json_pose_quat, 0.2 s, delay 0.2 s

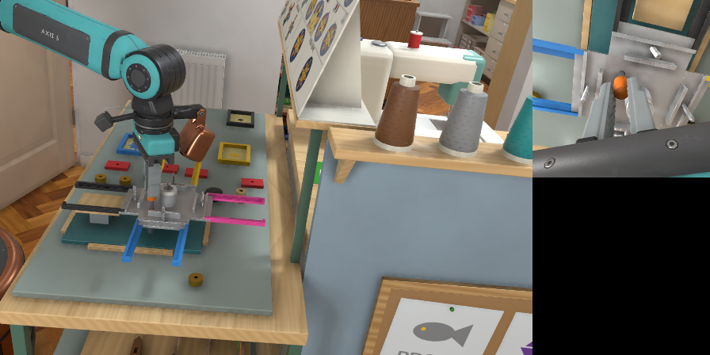R 655 -436 121, 0 0 -100, -26 97 0, 15. Camera 641 -1324 620, 22 86 -46, 97 -19 11
{"arm": {"position": [0.655, -0.436, 0.121], "rotation": [0.001, 0.130, -0.991, -0.001], "gripper": 0.015}}

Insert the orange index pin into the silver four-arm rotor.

{"arm": {"position": [0.655, -0.435, 0.108], "gripper": 0.000}}
